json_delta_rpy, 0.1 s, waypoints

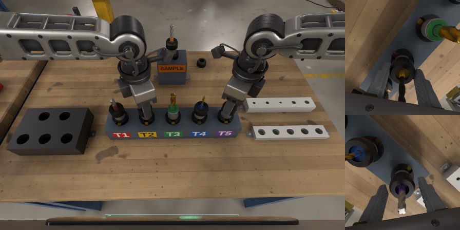R 395 -167 128, 0 0 -100, 83 -56 0, 52. L 390 79 127, 0 0 -100, -91 -42 0, 41. Base. Head 0 57. Camera 109 0 518, 54 0 -84, 0 -100 0

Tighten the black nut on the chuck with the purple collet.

{"right": {"position": {"x": -0.5, "y": -0.1, "z": -0.1}, "rotation": {"roll": 0.0, "pitch": 0.0, "yaw": -0.8}, "grip": 0.11}, "left": {"position": {"x": 0.0, "y": 0.1, "z": 0.6}, "rotation": {"roll": 0.0, "pitch": -0.1, "yaw": 0.4}, "grip": 0.47}, "base": {"forward": -0.2, "left": 0.0, "turn_left": 0.0}, "head": {"pan": 0.5, "tilt": -1.0}}
